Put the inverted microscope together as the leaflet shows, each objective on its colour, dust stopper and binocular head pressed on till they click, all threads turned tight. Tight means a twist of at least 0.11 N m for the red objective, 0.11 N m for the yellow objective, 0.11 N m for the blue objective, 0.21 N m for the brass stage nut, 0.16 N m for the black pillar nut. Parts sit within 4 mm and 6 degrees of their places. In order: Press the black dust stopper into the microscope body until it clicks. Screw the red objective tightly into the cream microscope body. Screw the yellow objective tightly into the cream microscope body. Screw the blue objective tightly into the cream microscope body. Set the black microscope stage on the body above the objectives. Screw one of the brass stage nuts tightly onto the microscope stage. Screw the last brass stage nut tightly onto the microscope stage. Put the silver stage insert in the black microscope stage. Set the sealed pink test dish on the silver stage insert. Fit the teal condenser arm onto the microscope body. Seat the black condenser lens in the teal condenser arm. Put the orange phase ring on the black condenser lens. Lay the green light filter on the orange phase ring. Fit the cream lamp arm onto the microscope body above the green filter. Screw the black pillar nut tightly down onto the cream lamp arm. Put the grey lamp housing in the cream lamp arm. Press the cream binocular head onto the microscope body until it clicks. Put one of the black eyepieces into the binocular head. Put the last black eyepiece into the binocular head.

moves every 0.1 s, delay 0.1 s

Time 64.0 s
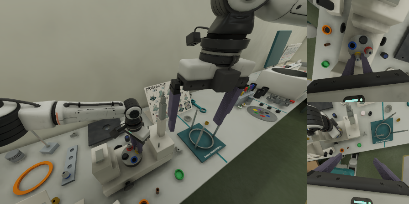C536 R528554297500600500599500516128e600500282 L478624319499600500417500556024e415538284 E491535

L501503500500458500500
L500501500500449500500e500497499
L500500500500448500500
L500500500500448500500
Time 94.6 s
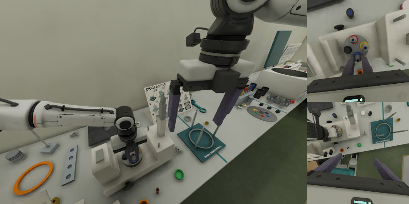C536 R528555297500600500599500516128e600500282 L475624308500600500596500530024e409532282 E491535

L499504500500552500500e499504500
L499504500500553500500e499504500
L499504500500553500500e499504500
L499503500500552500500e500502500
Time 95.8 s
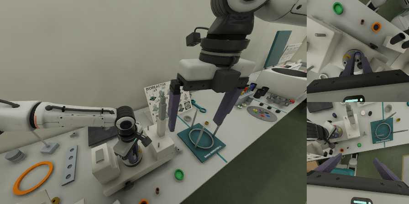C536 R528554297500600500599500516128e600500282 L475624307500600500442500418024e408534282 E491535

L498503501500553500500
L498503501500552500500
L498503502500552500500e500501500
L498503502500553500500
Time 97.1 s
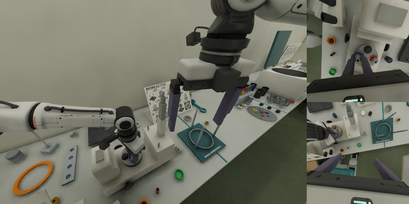C536 R528554297500600500599500516128e600500282 L475624307500600500425500566024e408534282 E491535

hold
hold
L500500500
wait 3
L500500500500500500510
L500502501500500500507
L500503501500496500500
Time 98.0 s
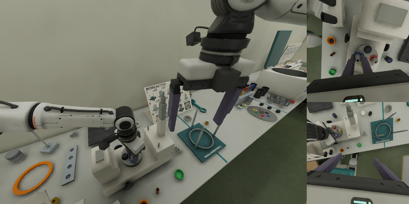C536 R528554297500600500599500516128e600500282 L475624307500600500425500566024e408534281 E491535

L500503501500477500500
L500503500500458500500
L500500500500450500500e500499500
L500500499500448500500
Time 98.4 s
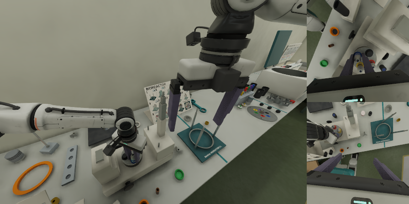C536 R528554297500600500599500516128e600500282 L475625307500600500402500518031e408535281 E491535

L500500500500448500500e500499500
L500500500500448500500
L500500500500447500500e501497500
L500500500500447500500
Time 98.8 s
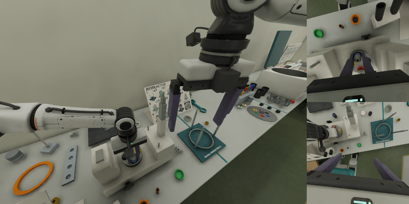C536 R528555297500600500599500516128e600500282 L475625307500600500413500450031e408535281 E491535

L500500500500448500500
L500500500500448500500e500498500
L500500500500448500500
L500500500500448500500
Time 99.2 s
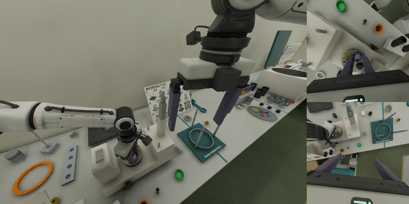C536 R528554297500600500599500516128e600500282 L475625307500600500476500403031e408534281 E491535

L500500500499448500500e500499500
L500500500499448500500
L500500500500448500500
L500500500500448500500e501496500
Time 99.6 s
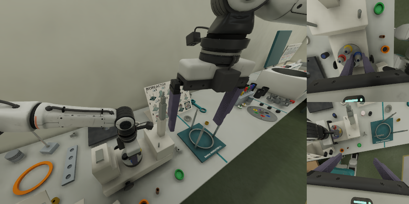C536 R528554297500600500599500516128e600500282 L475625307500600500553500415031e408534281 E491535

L500500500500448500500
L500500500500448500500
L500500500500448500500
L500500500500448500500e500499500
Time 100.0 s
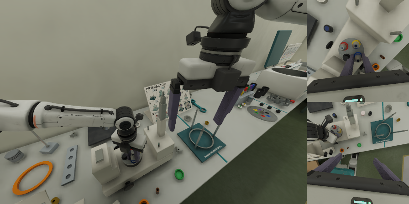C536 R528554297500600500599500516128e600499282 L475625307500600500599500489031e408533281 E491535

L500500500500447500500
L500500499500447500500e501495500
L500500499500448500500
L500500500500448500500
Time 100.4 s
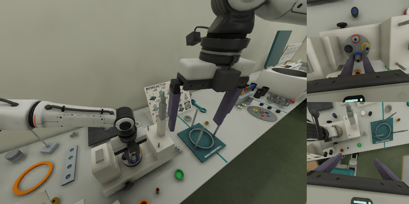C536 R528554297500600500599500516128e600499282 L475625307500600500582500557031e409532281 E491535

L500500501500448499500e500500500
L500500501500452499486
L500500500500470500500
L500500500500494500500
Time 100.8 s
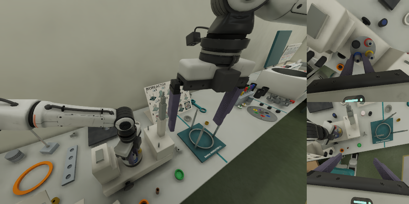C536 R528554297500600500599500516128e600500282 L475625307500600500523500597029e409532281 E491535

L500500500500521500500e501497500
L500500500500543500500
L500500500500551500500
L500500500500552500504
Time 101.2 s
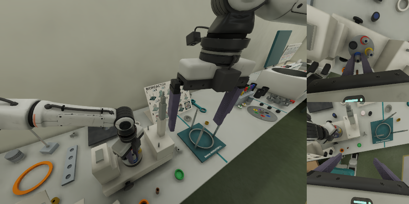C536 R528554297500600500599500516128e600500282 L475625307500600500560500580024e409531281 E491535

L500500500500552500500e500500500
L500500500500552500500
L500500499500553500500
L499500499500553500500e500500500
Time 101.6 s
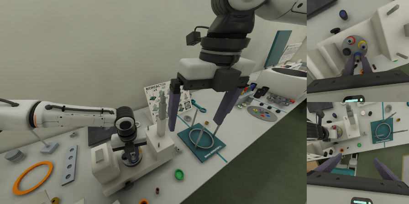C536 R528554297500600500599500516128e600499282 L475625307500600500599500513024e409532281 E491535

L499500499500552500500
L499500499500552500500
L499500499500552500500e500500500
L499500500500552500500
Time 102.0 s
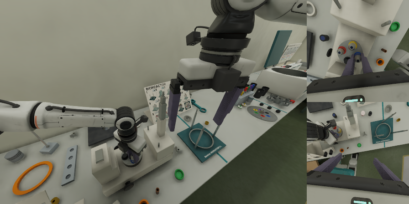C536 R528554297500600500599500516128e600499282 L475625307500600500578500437024e409533281 E491535

L499500500500552500500
L498500500500552500500e500501500
L498500500500553500500
L498500500500553500500
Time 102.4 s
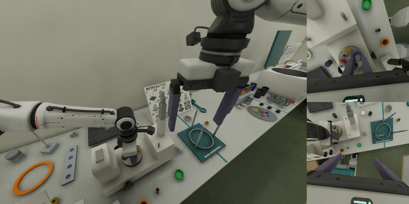C536 R528554297500600500599500516128e600500282 L475625307500600500498500400024e409534282 E491535

L498500500500552500500e500500500
L498500500500552500500
L498500501500552500500
L499500501500552500500e500500500
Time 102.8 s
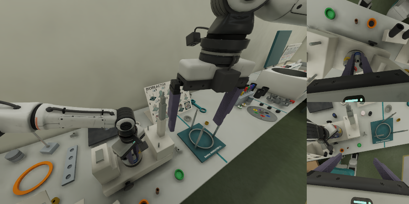C536 R528555297500600500599500516128e600500282 L475625307500600500434500425024e408534282 E491535

L499500501500552500500
L499500501500552500500
L499500501500552500500e500500500
L499500501500553500500
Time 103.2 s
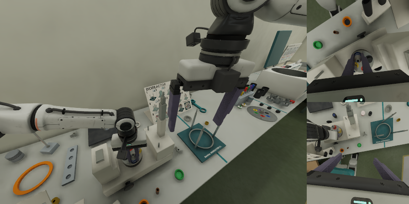C536 R528555297500600500599500516128e600500282 L475626307500600500400500495024e408535281 E491535

L499500501500553500500
L499500501500548500500e501497500
L500499501500530500500
hold
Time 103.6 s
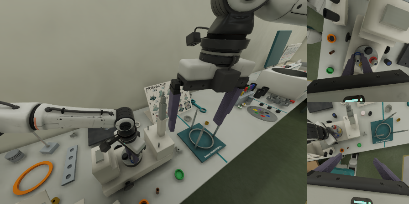C536 R528554297500600500599500516128e600499282 L475625307500600500423500564024e408534281 E491535

hold
hold
L500499501500500500510
L500499501500496500507
L500499501500477500500
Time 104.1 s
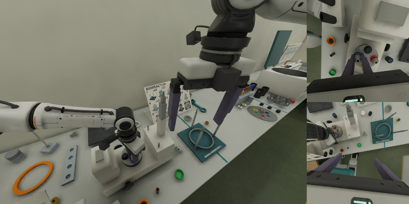C536 R528554297500600500599500516128e600499282 L475625307500600500425500567024e408534281 E491535

L500499501500457500500
L500500499500449500500
L500501499500448500500e500498500
L500501500500448500500
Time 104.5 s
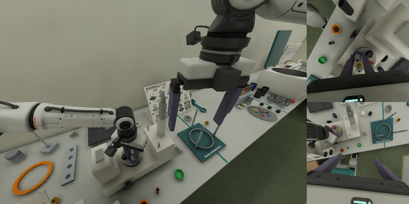C536 R528554297500600500599500516128e600499282 L475625307500600501400500508031e408534281 E491535

L500500500500448500500
L500500500500448500500e500499500
L500500500500448500500
L500500500500448500500e500499500
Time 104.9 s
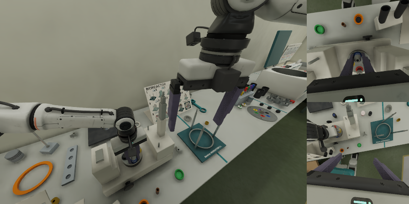C536 R528554297500600500599500516128e600500282 L475625307500600500419500442031e408534281 E491535

L500500500500448500500
L500500500500447500500e501496500
L500500500500447500500
L500500499499448500500
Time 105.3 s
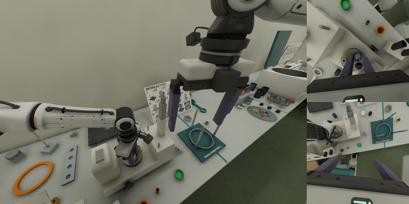C536 R528554297500600500599500516128e600500282 L475625307500600500486500401031e409533281 E491535

L500500499499448500500
L500500500500448500500e500498500
L500500500500448500500
L500500500500448500500e501496500
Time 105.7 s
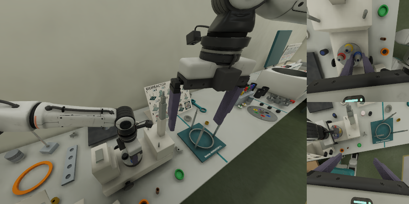C536 R528554297500600500599500516128e600499282 L475625307500600500561500421031e409533281 E491535

L500500500500447500500
L500500500500448500500
L500500500500448500500
L500500500500448500500e500498500
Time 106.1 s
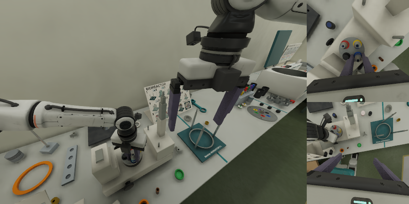C536 R528554297500600500599500516128e600499282 L475625307500600500599500489031e409533281 E491535

L500500500500448500500
L500500500500447500500e501496500
L500500500500447500500
L500500500500448500500
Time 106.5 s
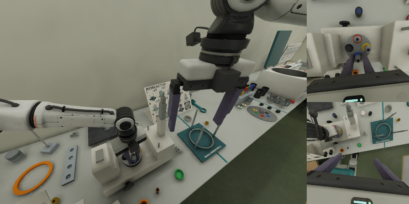C536 R528554297500600500599500516128e600500282 L475625307500600500576500565031e409532282 E491535

L500500500500452500486e500498500
L500500500500470500500
L500500500500494500500
L500500500500521500500
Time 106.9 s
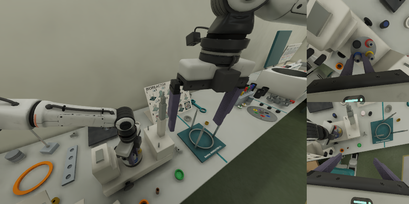C536 R528555297500600500599500516128e600500282 L475625307500600500521500598027e409532282 E491535

L500500500500543500500
L500500500500551500500e500500500
L500500500500552500500
L500500500500553500504
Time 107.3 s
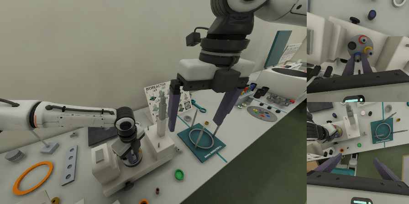C536 R528555297500600500599500516128e600500282 L475625307500600500567500574024e409532282 E491535

L500500500500552500500e500501500
L500500500500552500500
L499500500500552500500
L499500499500552500500e500501500
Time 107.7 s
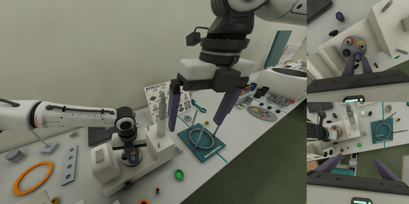C536 R528554297500600500599500516128e600500282 L475625307500600500600500493024e409533282 E491535

L499500499500553500500
L499500500500553500500e500500500
L499500500500552500500
L499500500500552500500
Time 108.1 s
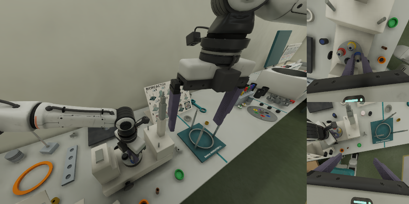C536 R528554297500600500599500516128e600500282 L475625307500600500571500430024e409533281 E491535

L499500500500552500500e500501500
L499500500500552500500
L498500500500553500500e500500500
L498500500500553500500
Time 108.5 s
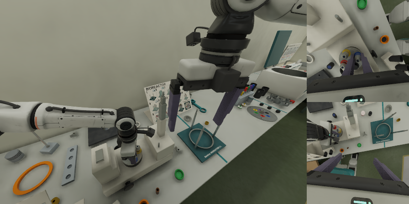C536 R528554297500600500599500516128e600500282 L475625307500600500499500400024e408534281 E491535

L498500500500552500500
L499500500500552500500e501498500
L499500501500552501500
L499500501500552500500
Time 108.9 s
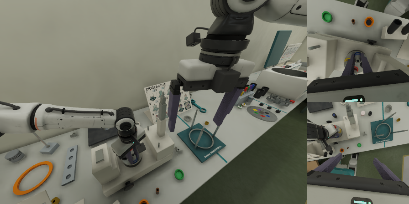C536 R528554297500600500599500516128e600500282 L475625307500600500420500439024e408534281 E491535

L499500501500552500500
L499500501500553500500e500499500
L499500501500553500500
L499500501500552500500
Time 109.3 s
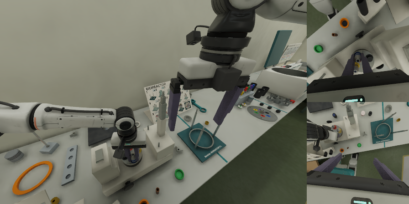C536 R528554297500600500599500516128e600499282 L475625307500600500400500505024e408535281 E491535

L499500501500548500500e500500500
L499500501500530500500
hold
L500500501500502500500
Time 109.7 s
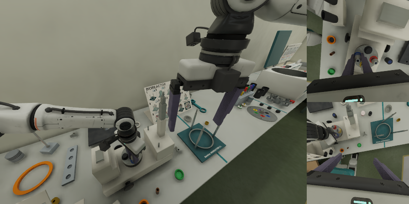C536 R528555297500600500599500516128e600500282 L475625307500600500424500565024e408535281 E491535

hold
hold
L500500501500499500510
L500500501500499500507
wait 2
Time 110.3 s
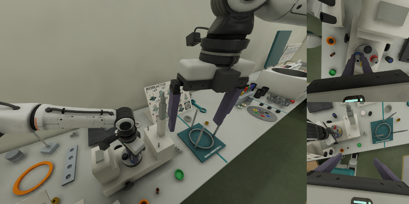C536 R528555297500600500599500516128e600500282 L475625307500600500425500567024e408535281 E491535

hold
L500500500
L500500500500496500500
L500500500500477500500
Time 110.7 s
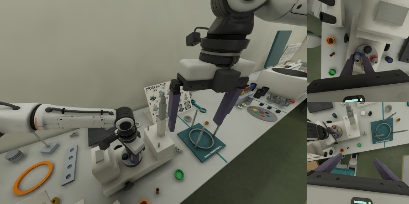C536 R528555297500600500599500516128e600500282 L475625307500600500425500566031e408535281 E491535

L500500500500458500500e501497500
L500500500500450500500
L501499500500448500500
L500499499500447500500
